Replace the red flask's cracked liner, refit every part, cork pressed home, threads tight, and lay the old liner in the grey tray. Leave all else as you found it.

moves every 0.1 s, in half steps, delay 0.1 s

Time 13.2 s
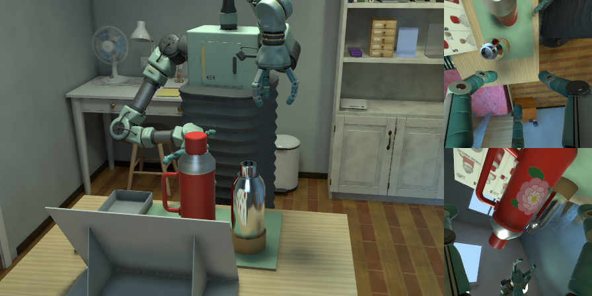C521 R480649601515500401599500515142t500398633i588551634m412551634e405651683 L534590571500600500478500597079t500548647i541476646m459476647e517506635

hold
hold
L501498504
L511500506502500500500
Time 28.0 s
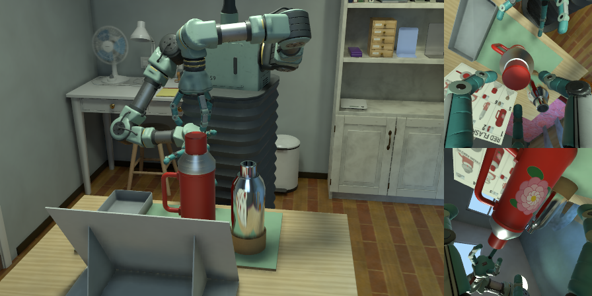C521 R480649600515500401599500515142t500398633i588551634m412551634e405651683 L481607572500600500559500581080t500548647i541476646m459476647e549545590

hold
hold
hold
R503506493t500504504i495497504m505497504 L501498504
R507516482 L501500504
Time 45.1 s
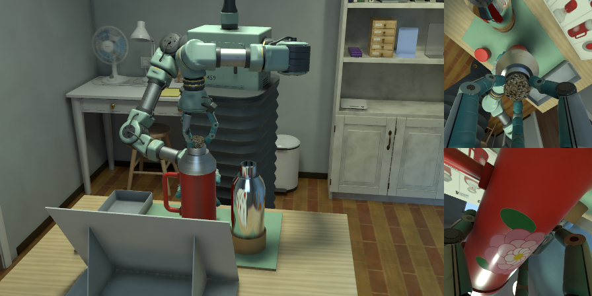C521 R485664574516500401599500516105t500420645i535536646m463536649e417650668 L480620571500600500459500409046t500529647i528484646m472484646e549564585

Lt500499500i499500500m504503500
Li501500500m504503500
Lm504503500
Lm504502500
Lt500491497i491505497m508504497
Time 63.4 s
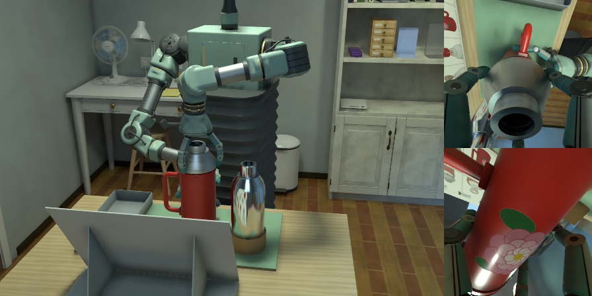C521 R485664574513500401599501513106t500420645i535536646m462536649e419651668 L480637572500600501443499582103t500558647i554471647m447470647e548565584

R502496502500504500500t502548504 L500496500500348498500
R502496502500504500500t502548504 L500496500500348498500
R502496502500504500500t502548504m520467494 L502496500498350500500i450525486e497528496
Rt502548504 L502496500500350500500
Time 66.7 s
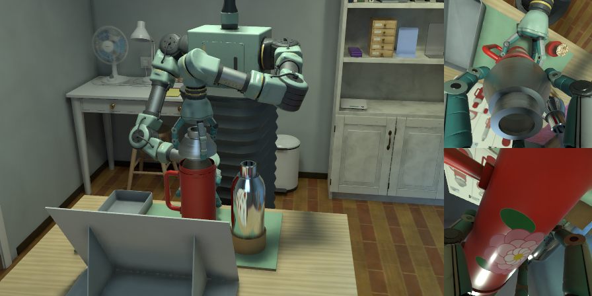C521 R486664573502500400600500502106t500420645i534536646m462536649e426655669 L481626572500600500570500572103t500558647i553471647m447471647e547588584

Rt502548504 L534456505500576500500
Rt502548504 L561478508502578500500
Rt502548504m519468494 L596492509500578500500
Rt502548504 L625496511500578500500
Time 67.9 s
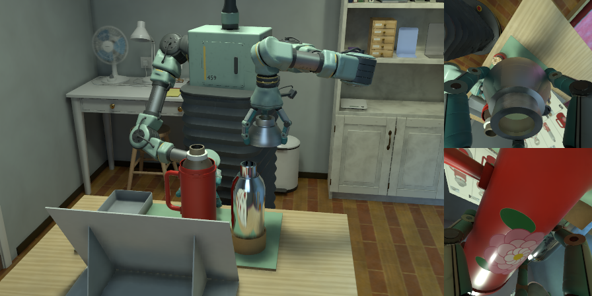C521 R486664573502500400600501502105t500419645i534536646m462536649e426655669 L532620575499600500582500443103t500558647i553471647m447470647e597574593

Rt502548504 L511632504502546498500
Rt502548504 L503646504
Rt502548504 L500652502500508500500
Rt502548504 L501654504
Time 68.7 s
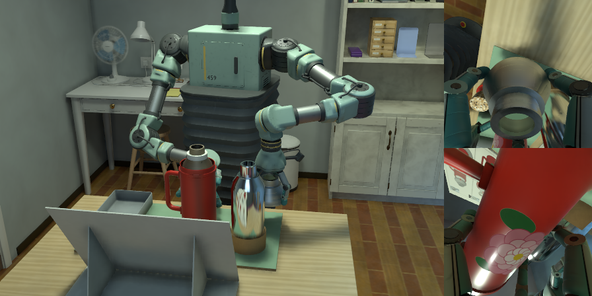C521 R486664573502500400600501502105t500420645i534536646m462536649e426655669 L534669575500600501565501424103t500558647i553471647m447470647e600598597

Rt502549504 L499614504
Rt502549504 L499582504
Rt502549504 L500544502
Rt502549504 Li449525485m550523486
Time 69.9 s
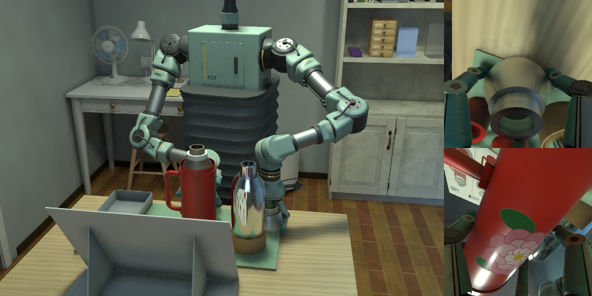C521 R486664573502500400600500502107t500419645i535537646m463537649e426655669 L534689575500600500565501424105t500558647i554471647m446470647e597611600

Rt500497500i503501500m496501501 L499490504t500503500i502499501m497499501
Ri510502500m489502500 L499472504t500509500i505497501m494497501
Rt500498501i528508499m476508498 L498440502t500509500i506495500m493495500
R498498502t500491495i535508498m468506496 L498400502i503497500m497497500
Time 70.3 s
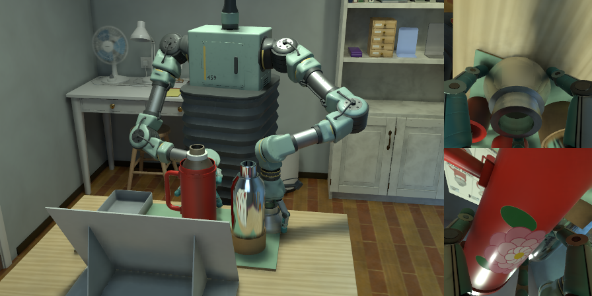C521 R486664573502500400600500502115t500414644i539539646m458539649e426655669 L534689575500600500565500424113t500563647i557469647m442468647e598610600

Rt500486490i535509492m467508490 L498368502t500502499m500499499
Rt500488491i521504492m479504491 L498348502500502500500i499500500
R499496506t500496497i511501495m489502494 L498338502
R499496516t500503502m495501497 L498334502
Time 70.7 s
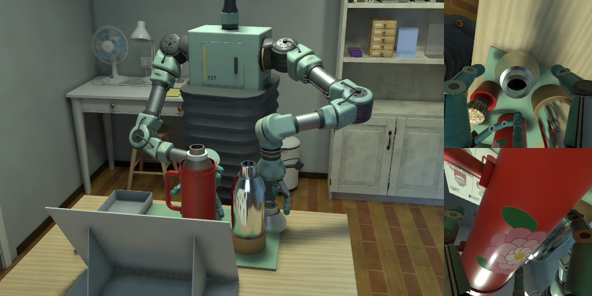C521 R486664573502500400600500502142t500404638i574547643m426546644e425655669 L534673575500600500565500424123t500569647i561466647m440465647e600601598

R498494531i502499499 L499332504
R498490551t500504502e486508523 L499334504
R500486567 L496338503
R498486578t500501501 L493350504
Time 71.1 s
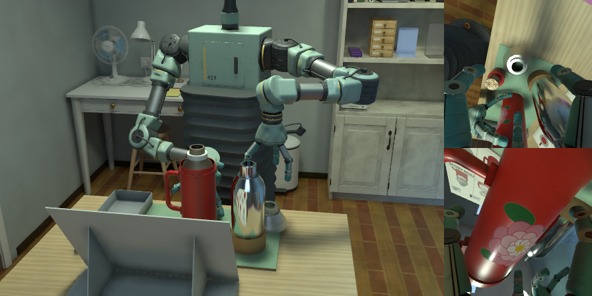C521 R486663576502500400600501502142t500405638i581547640m419547640e424656672 L534646575499600500565500424122t500569646i560466647m440465646e602586596

R498486580 L474374501
R498486580 L445410499
R498486570 L407446495
R497490556e490508529 L374474491
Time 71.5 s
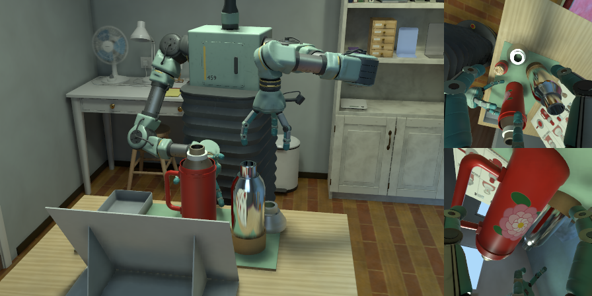C521 R486661590502500400600501502142t500406639i581547639m419547639e422658680 L531620575499600500565500424122t500569646i560466647m440465646e597574593

R497492535 L353490490
L343496490
R500496508 L343498492
L349500492
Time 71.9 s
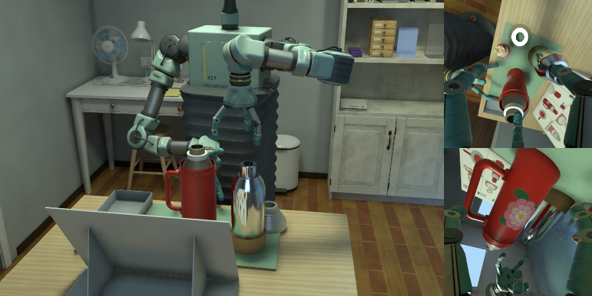C521 R486660597502500400600500502142t500406639i581547639m419547639e420660684 L508617573500600501565500424122t500569646i560466647m440465646e576572586

L368514495
L397538495
L432560498
L465568499
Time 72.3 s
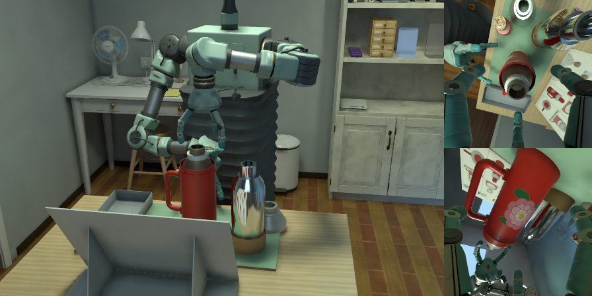C521 R486660597502500400600500502142t500406639i581547639m419547639e420660684 L485620572500600501565500424122t500569646i560466647m440465646e553572583

L488556500
hold
L503512504
hold
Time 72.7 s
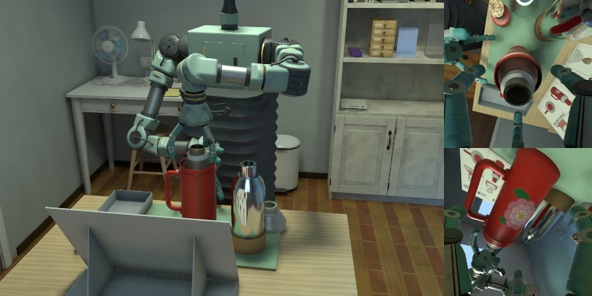C521 R486660597502500400600500502142t500406639i581547639m419547639e420660684 L480630571500600501565500424122t500569646i560466647m440465646e549579583

hold
hold
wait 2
Lt500493500i494503499m507504500
Lt500488500i490505499m511506500
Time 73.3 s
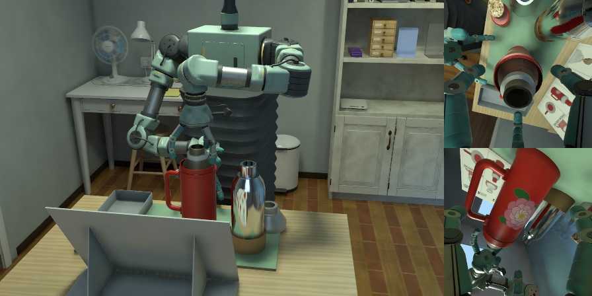C521 R486660597502500400600500502142t500406639i581547639m419547639e420660684 L481630571500600500565500424122t500569646i560466647m440465646e550579583

Li490505500m511506500
Lt500493500i489506500m511506500
Lt500496500i489507500m511506500
Lt500496500i489506500m511506500
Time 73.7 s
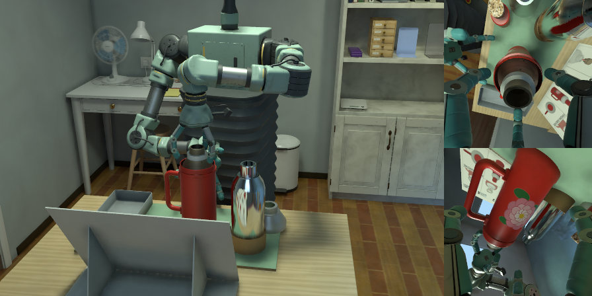C521 R486660597502500400600500502142t500406639i581547639m419547639e420660684 L481630571500600500565500424100t500558646i551470646m450471646e550579583

Lt500494500i489506500m511506500
Lt500492500i490506500m510506500
Lt500492500i490506500m510506500
Lt500488500i490506500m509506500
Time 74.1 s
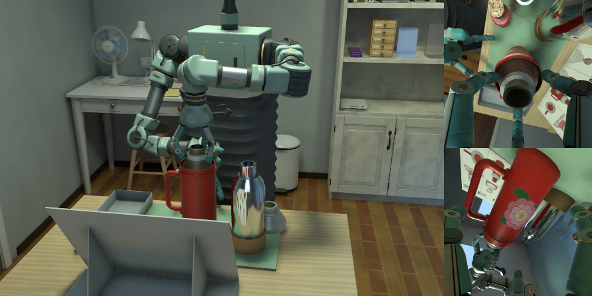C521 R486660597502500400600500502142t500406639i581547639m419547639e420660684 L481630571500600500565500424074t500551646i537479646m464479646e550579583

Lt500488500i496502500m504503500
Lt500488500i501500500m499500500
Lt500499500i498501499m502500499
Lt500498499i491506497m509505497
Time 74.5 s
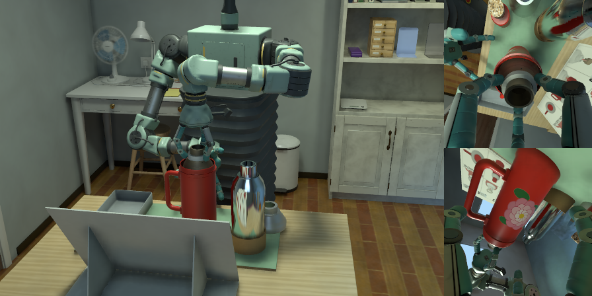C521 R486660597502500400600500502142t500406639i581547639m419547639e420660684 L481630571500600500565500424057t500538646i531482647m469482647e550579583

Lt500495498i483510495m517510495
Lt500489497i481511493m519511493
L500490502i482508494m518508494
L500478502
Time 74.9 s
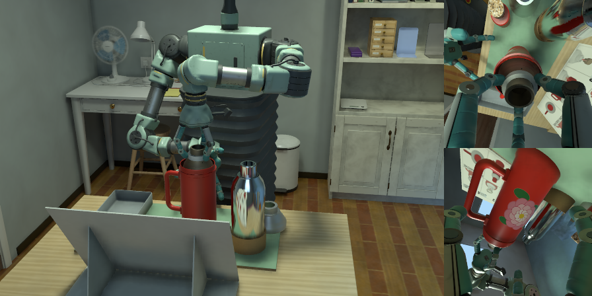C521 R486660597502500400600500502142t500406639i581547639m419547639e420660684 L481630571500600500565500424054t500539646i529484646m471485646e550579583

L500458502
L501438504
L502432502
L510440498
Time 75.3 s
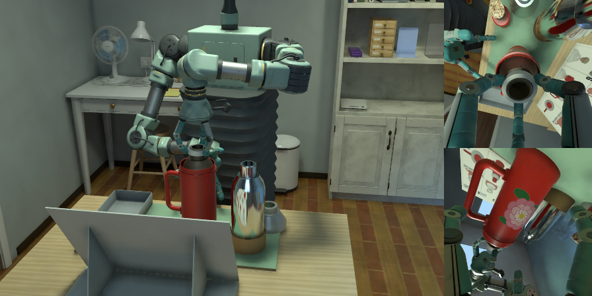C521 R486660597502500400600500502142t500406639i581547639m419547639e420660684 L481625571500600500565500424054t500539646i529484646m471485646e549575583

L524460489
L546478474
L567492460
L587504447
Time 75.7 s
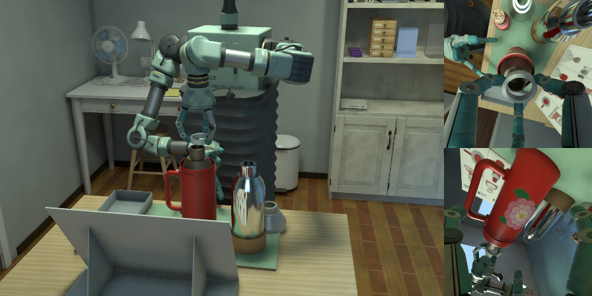C521 R486660597502500400600500502142t500406639i581547639m419547639e420660684 L484617569500600500565500424053t500539646i529484646m471485646e552570584

L598518441
L604530438
L604534440
L600524442
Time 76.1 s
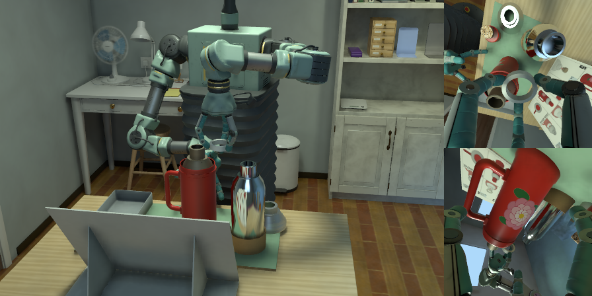C521 R486660597502500400600500502142t500406639i581547639m419547639e420660684 L499619559500600500565501424053t500539646i529484646m471485646e564570584

L588510449
L566500462
L544498475
hold
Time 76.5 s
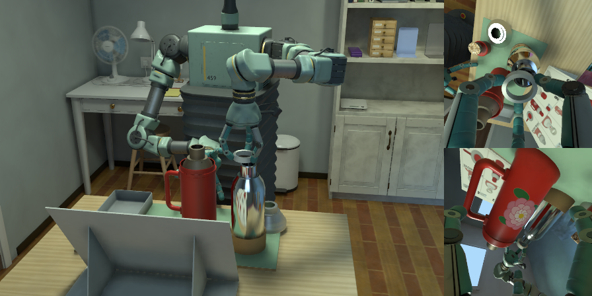C521 R486660597502500400600501502142t500406639i581547639m419547639e420660684 L514623550499600501565501424053t500539646i529484646m471485646e575572585

hold
hold
L498496502i482507494m518506494
hold
hold
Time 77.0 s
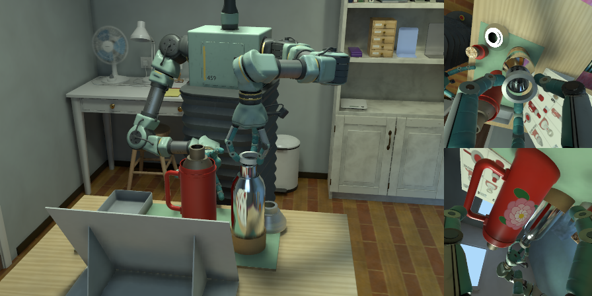C521 R486660597502500400600500502142t500406639i581547639m419547639e420660684 L517623548500600500565501424053t500539646i529484646m471485646e576572586

L497498505
L495498505
L491504506
L489510506
L491522506
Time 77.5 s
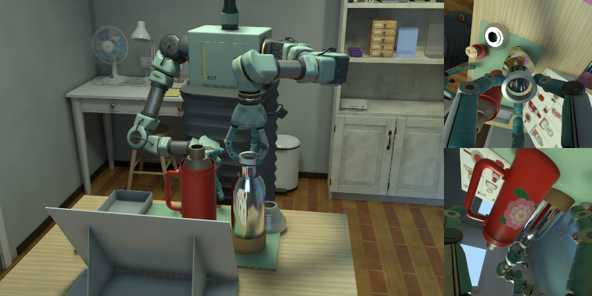C521 R486660597502500400600501502142t500406639i581547639m419547639e420660684 L517624548500600500565500424053t500538646i529484646m471484646e576572586

L495530503
L496538503
L498540502
L499534504
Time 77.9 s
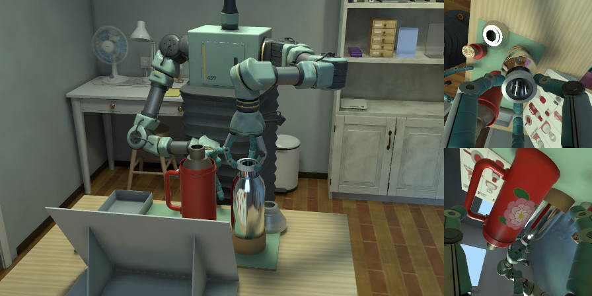C521 R486660597502500400600500502142t500406639i581547639m419547639e420660684 L516629548500600500565500424053t500538646i529484646m471484646e575575585

L499524504
hold
hold
hold
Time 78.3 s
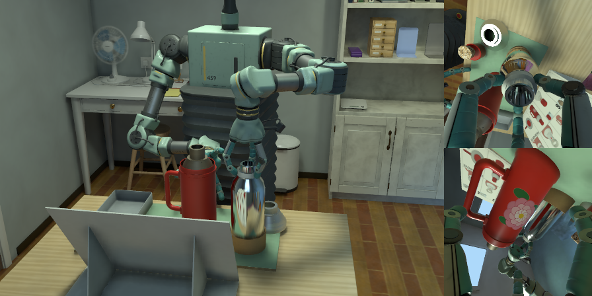C521 R486660597502500400600500502142t500406639i581547639m419547639e420660684 L516633548500600500565500424053t500538646i529484646m471484646e576578585

L498498502i481506494
hold
Lt500494498i489504497m510504497
L499496504t500499500i499501500m501500500
Lt500502500i501500500m499499500
Lt500503500i502499500m498499500
L500488502t500504500i503499500m497498500
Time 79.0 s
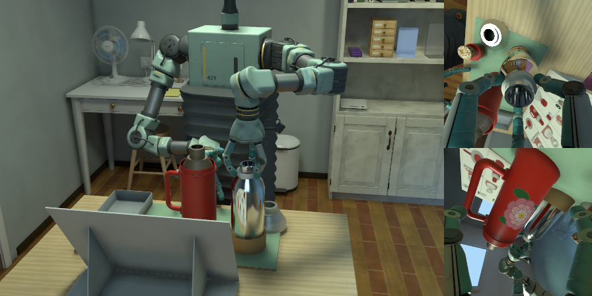C521 R486660597502500400600500502142t500406639i581547639m419547639e420660684 L516634548500600500565500424055t500539646i530483646m470483646e576578585

L498472502t500506500i507496500m493496500
L495448505
L486422513t500501500m495497500
L464414526
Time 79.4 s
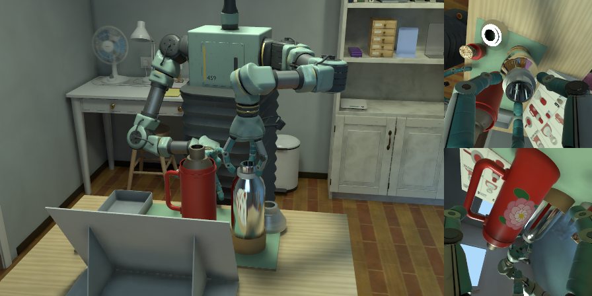C521 R486660597502500400600501502142t500406639i581547639m419547639e420660684 L516630548500600500565500424068t500545646i536480647m465480646e576576585

L436426546i501499500m499499500
L405452565
L382474580
L373488586
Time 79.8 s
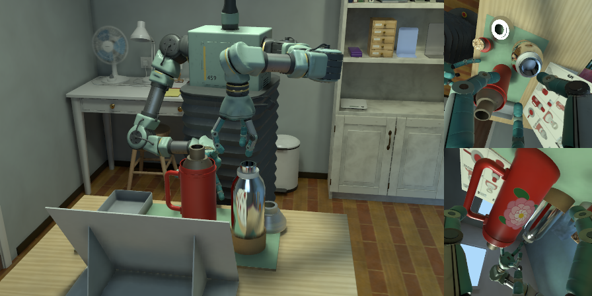C521 R486660597502500400600501502142t500406639i581547639m419547639e420660684 L507618554500600500565500424071t500544646i538479646m463479646e570569585

L376496583
L396498571e414514497
L427500552
L458512533
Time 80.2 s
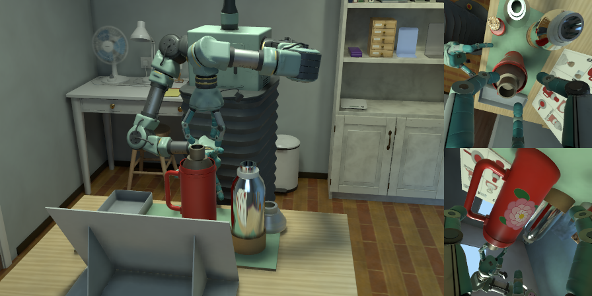C521 R486660597502500400600500502142t500406639i581547639m419547639e420660684 L486617567500600500565500424071t500544646i538478646m463479646e554569584

L483534516
L495552507
L500558502
L502548502
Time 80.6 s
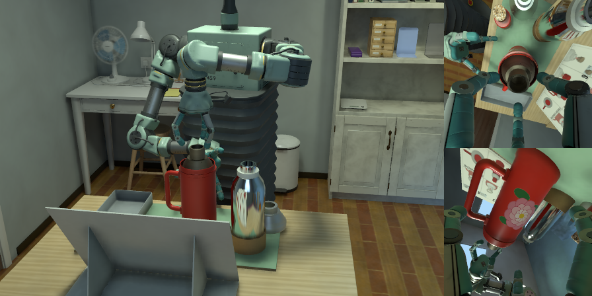C521 R486660597502500400600500502142t500406639i581547639m419547639e420660684 L481622571500600500565500424071t500544646i538478646m463479646e550573583

hold
hold
hold
hold
